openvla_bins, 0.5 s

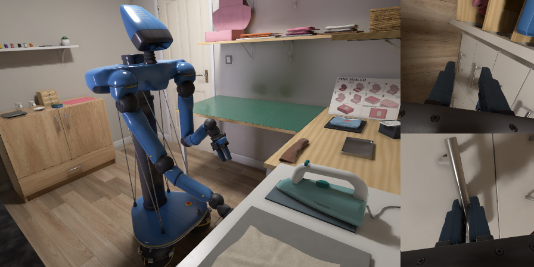R 227 468 1048, 68 66 -33, -36 69 63, 12. L 155 148 1389, 43 90 0, 63 -30 -72, 36. Base. Camera 1380, -6 -93 -36

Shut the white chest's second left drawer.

133 129 124 128 128 128 0 128 128 128 128 128 128 99 128 128 128
